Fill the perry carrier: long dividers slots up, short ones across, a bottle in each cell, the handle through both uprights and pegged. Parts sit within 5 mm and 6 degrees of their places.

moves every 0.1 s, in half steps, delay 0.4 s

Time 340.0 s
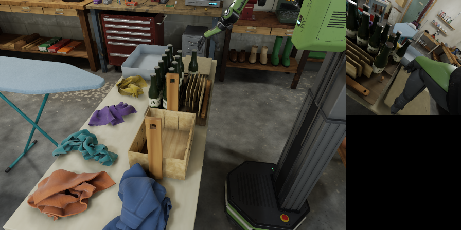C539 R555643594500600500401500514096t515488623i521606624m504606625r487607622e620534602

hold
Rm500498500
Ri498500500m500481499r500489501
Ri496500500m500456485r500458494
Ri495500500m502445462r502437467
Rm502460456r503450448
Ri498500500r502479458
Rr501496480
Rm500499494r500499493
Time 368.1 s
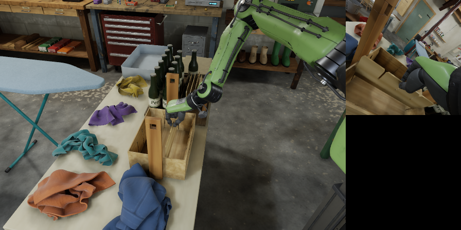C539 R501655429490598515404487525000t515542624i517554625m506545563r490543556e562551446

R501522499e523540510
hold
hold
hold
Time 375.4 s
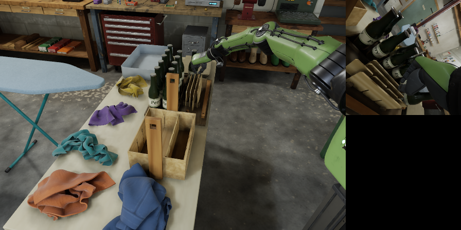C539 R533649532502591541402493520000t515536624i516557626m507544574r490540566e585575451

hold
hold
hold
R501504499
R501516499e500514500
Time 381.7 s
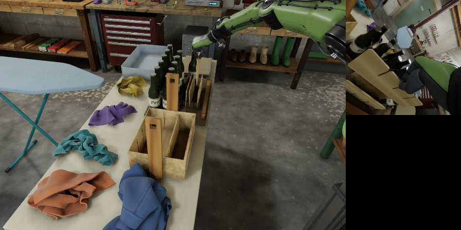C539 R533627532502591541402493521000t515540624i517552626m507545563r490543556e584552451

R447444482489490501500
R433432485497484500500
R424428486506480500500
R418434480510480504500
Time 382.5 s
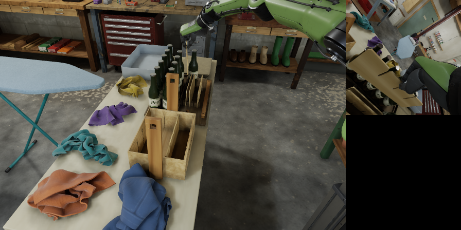C539 R514610527497593536400494508000t515540624i517552626m507545563r490543556e574545450

R421504432505486521500
R428512425504488522500
R435518417504490522500
R443526411504494522500
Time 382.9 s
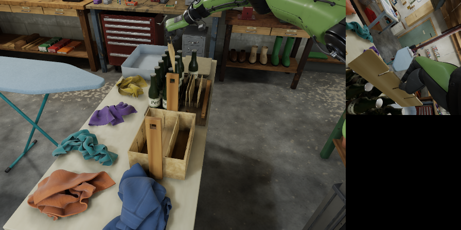C539 R496603518483589542401485492000t515540624i517552626m507545563r490543556e570539449

R452532406504498520500
R464536403502502515500
R472540402501506514500t506527487i505474487
R479544401501510511500
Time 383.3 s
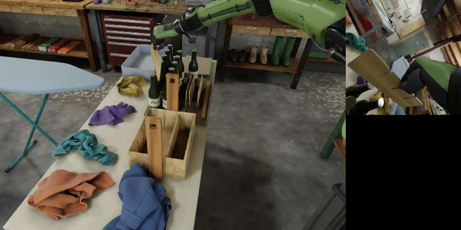C539 R480606502466584543406470484000t515540624i517552626m507545563r490543556e574542450

R487548400499512507500
R495548401497514503500
R502548402496516499500
R507548402494520495500
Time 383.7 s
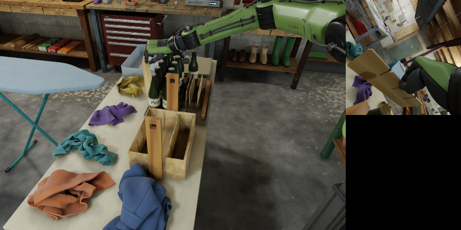C539 R473613482459579545409460487000t515540624i517552626m507545563r490543556e580553451

R513550404492524491500
R520550405491524484500
R525548409490524478500
R524540422490520478500
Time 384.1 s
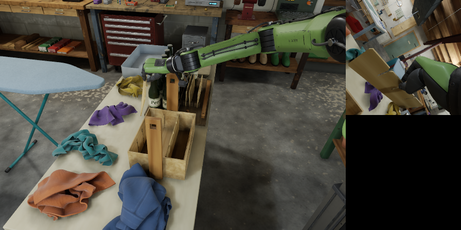C539 R473624461463580548409459498000t515540624i516552626m507545563r490543556e584573446

R522532436490516478500
R517524454492512482500
R514518467494508486500
R509510478497504492500
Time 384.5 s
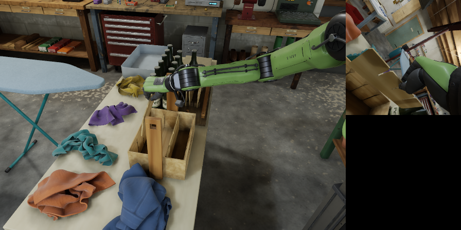C539 R478634442482586547406471516000t515540624i516553626m507545563r490543556e583594434

R505504486498502493500
hold
R501502499
hold
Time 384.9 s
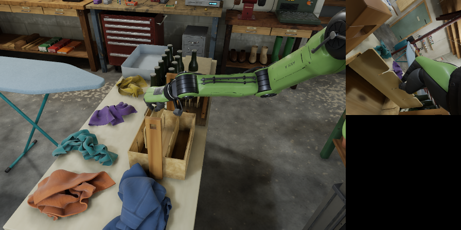C539 R482639433496590544404484525000t515540624i516553626m507545563r490543556e580603425

hold
hold
hold
hold
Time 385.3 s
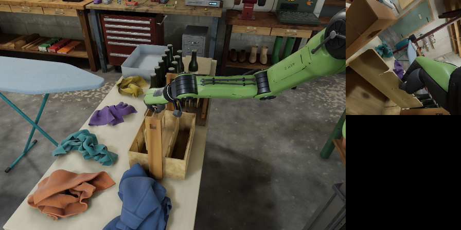C539 R483639432498590544404486525000t515540624i516553626m507545563r490543556e579605423

R500498500
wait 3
R501496499
R501492499
R500490500e500492500
Re499492499
hold
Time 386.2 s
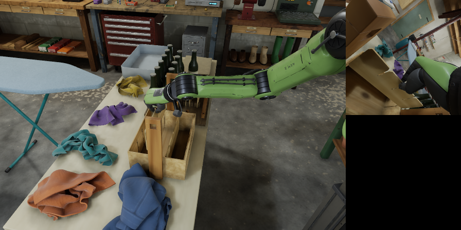C539 R483639432498590544404486525000t515540624i516553626m507545563r490543556e579605423

hold
hold
R501500499500500503500
R501502499500498503500
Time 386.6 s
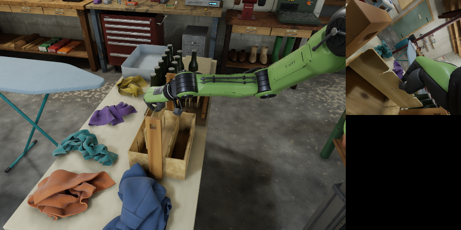C539 R483638432498590544404486525000t515540624i516553626m507545563r490543556e579603423

R501502499500496503500
R501502499500496503500
R501502499
hold
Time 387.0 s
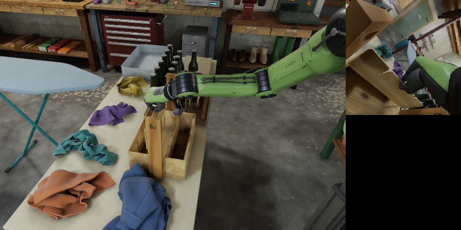C539 R483638432497590543404485525000t515540624i516553626m507545563r490543556e579603423

hold
hold
hold
hold
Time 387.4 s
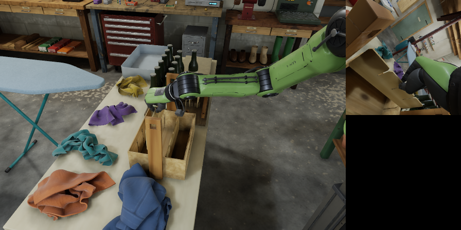C539 R483638432495590543404483523000t515540624i516553626m507545563r490543556e581603424

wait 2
R500506500e501506501
R500518500e501520501
R501534499e501534501
R500544497e501544499
R499548499e501546499
R499540499e499544501
R500524497e500530503
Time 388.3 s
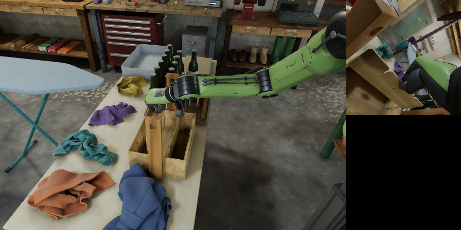C539 R483640432495590543404483523000t515540624i516553626m507545563r490543556e581604424

hold
R500500500
hold
hold
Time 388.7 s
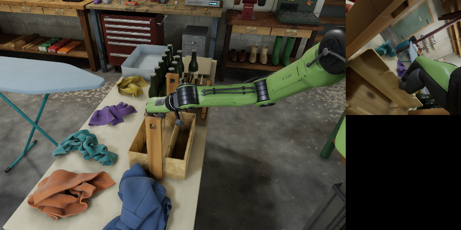C539 R483650432495590543404484523000t515540624i516553626m507545563r490543556e581614424

hold
R500504500
R500514500e501514501
R501532499e501532501
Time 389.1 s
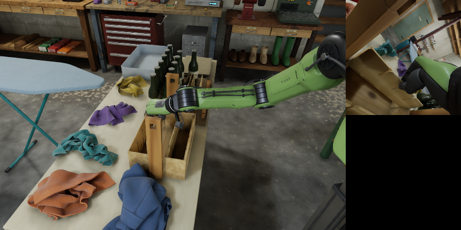C539 R483651432495590543404484523000t515540624i516553626m507545563r490543556e581615424

R501546499e503544500
R500554500e501548499
R499554499e501548499
R500548497e501546499
R500534497501500501500e500542503
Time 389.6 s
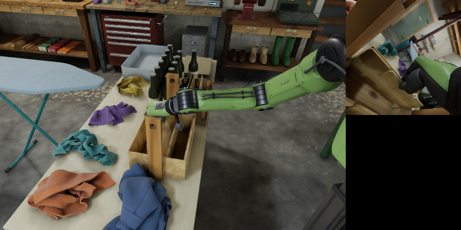C539 R483654432495590543404484523000t515540624i516553626m507545563r490543556e581618424

R500518500e499526504
hold
hold
hold
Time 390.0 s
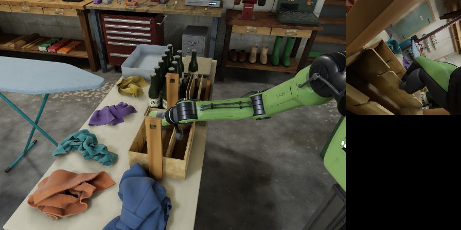C539 R483665432495590543404484523000t515540624i516553626m507545563r490543556e581629424

hold
Rt505525488i505476488
Rt502511496i502489496
Rt500499500i500501500
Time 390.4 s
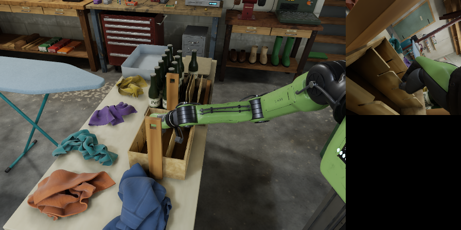C539 R483668432495590544404483523000t515540624i516553626m507545563r490543556e581632424

Rt500498500i500502500
Rt500497500i499503500
Rt500497500i499503500
Rt500495500i499506499m500500502r500499503
Rt500497500m500499507r500499505
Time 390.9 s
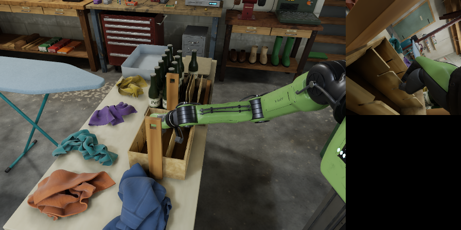C539 R483668432495590543404483523000t515538624i516554626m507545563r490543556e581632424

Rm500500505r500499505
Rm500500503r500499506
Ri500500501m500499504r500499505
Rm499499505r500499504
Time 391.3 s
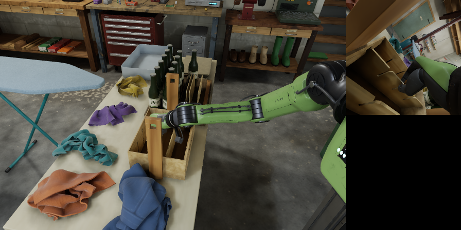C539 R483668432495590543404483523002t515534624i516558625m507545564r490542557e581632424

Ri500499500
Rm500500502
Rm500500501
hold
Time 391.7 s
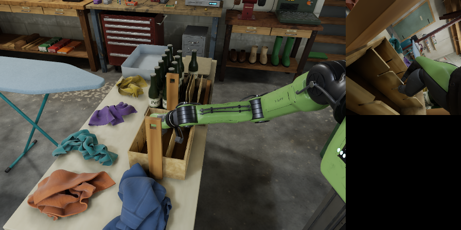C539 R483668432495590543404483523004t515533624i515561626m507543571r490541565e581632424

R501494499e500494500
R501480499e500480500
R500466500e500466500
R500462500e500462500
R500472500e500470500
R500488500
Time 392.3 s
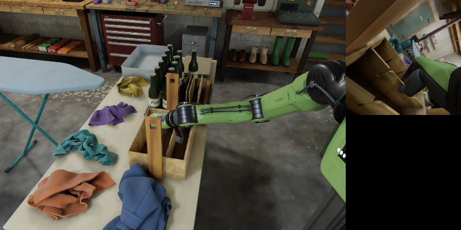C539 R483667432495590543404483523003t515533624i516560625m506543574r490540566e581632424

hold
hold
hold
R495488514501504501500i500499500
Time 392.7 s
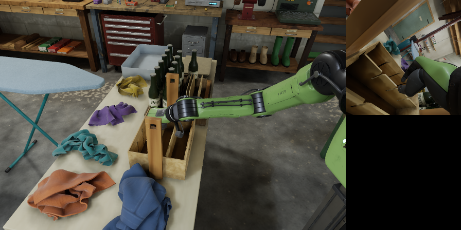C539 R483660432495590543404483523003t515533624i516560625m506543574r490540566e581625424

R492476533504508504500t500501500i500498500
R487466550505512507500t501510497i502489496m500500499r500500498
R484456563506516508500t500501500i500498500m500500501r500500501
R483448576506520511500t501509497i501491497m500500499r500500499
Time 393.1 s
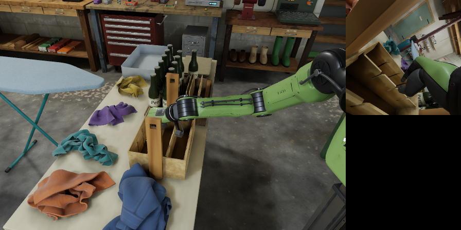C539 R483660432495590543404483523003t515533624i516560625m506543574r490540566e581625424

R485442583506522511500t499497502i499504502m500500501r500500501
R486440587506524514500t500503499i500497499m500501500
R489440587506524514500t501505498i501495498m500500497r500500497
R492438587506522514500t500498501i500503501m500500501r500500501
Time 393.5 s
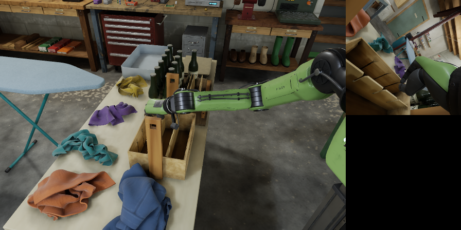C539 R480654441495588547407479530000t515539623i517553623m506543573r490540565e578620428

R496440588505522515500i499505502m500500501r500500501
R499440591505522515500
R505444590505522515500
R511448593505520515500
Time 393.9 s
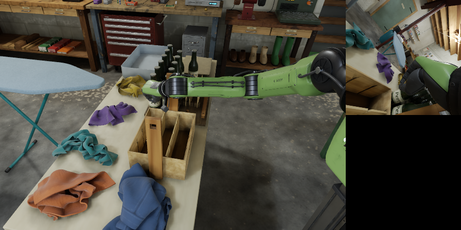C539 R477642459495586551416469544000t515540622i517552624m506544573r490540565e574611434

R518454594506518514500
R525460595508516512500
R532468596508514512500
R539476594508512509500
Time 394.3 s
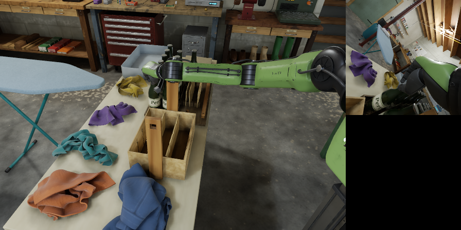C539 R476630478494584554428459556000t515536624i516557626m506544574r490540566e571603439

R543482593509510505500
R547490591510506501500
R554496589511502499500
R558508585511498494500
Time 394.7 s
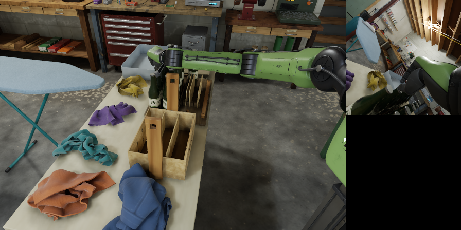C539 R480622498493581559439450562000t515536624i516557626m506544574r490540566e572595443

R564518579511494488500
R568530571509488481500
R570540560507482477500
R569550546503478473500
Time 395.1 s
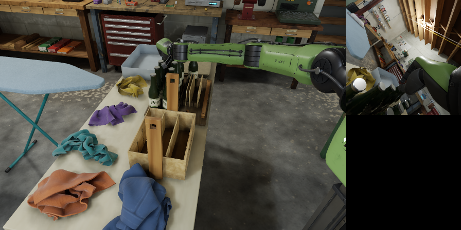C539 R489620518494576564443444561000t515536624i516557626m506544574r490540566e576587447

R565556532500478473500
R559560518496476475500
R554560506493474475500
R552558496491474474500
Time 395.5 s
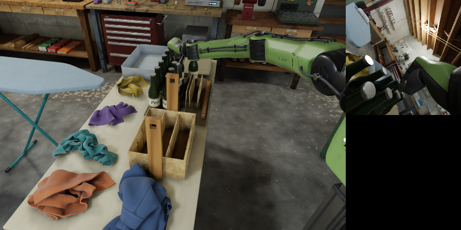C539 R503626534498572569432448552000t515536624i516557626m506544574r490540566e580581449

R550554489492474476500
R543548485490478481500
R536538484491482484500
R528530487491486486500
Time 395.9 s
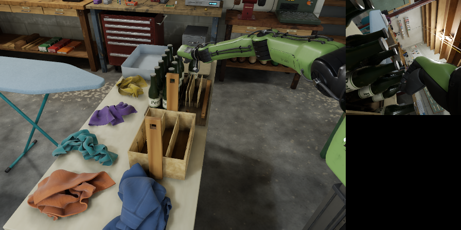C539 R515638539499574568415464539000t515536624i516557626m506544574r490540566e583580450

R519520490494488489500
R511510494497492495500
R507506495497496497500
hold
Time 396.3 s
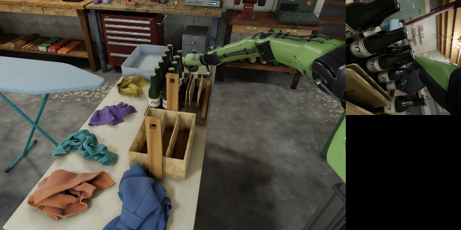C539 R525648537500578563406479526000t515536624i516557626m506544574r490540566e587580450

hold
hold
R499500499
R499510499e500510500
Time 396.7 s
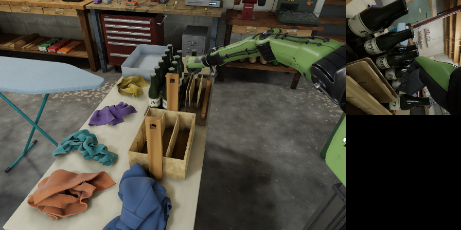C539 R527651535500580561403485520000t515536624i516557626m506544574r490540566e587580450

R501526499e500526500
R500542500e501544499
R499550501e501552499
R499552501e501552499
R499540501e499542501
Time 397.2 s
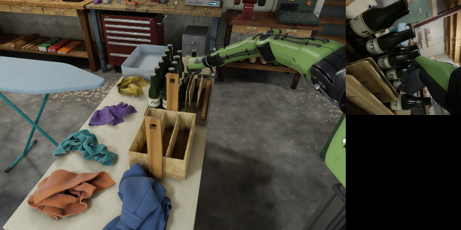C539 R528653535500580560403485520000t515536624i516557626m506544574r490540566e587581450

R499524501e499526501
hold
R501500499
hold
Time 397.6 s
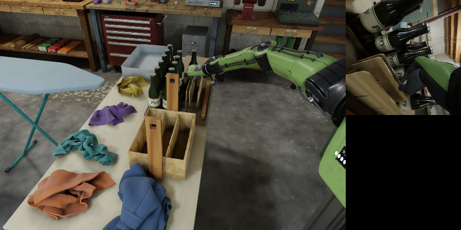C539 R528663535500580560403485520000t515536624i516557626m506544574r490540566e588591450

hold
hold
R500498500501500499500
R503498500
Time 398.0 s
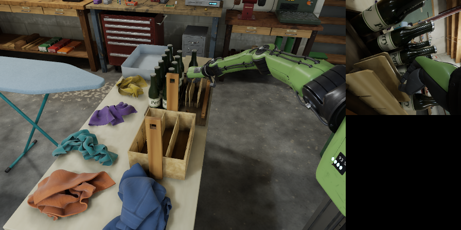C539 R528665535500580560403485520000t515536624i516557626m506544574r490540566e587594451

R506498500499500499500
hold
hold
hold
hold
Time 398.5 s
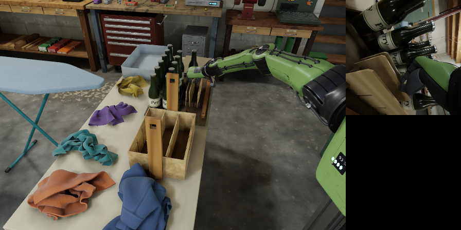C539 R528665535501580561403486520000t515536624i516557626m506544574r490540566e587594451

hold
R501506499
R501514499e500514500
R500514500e500514500
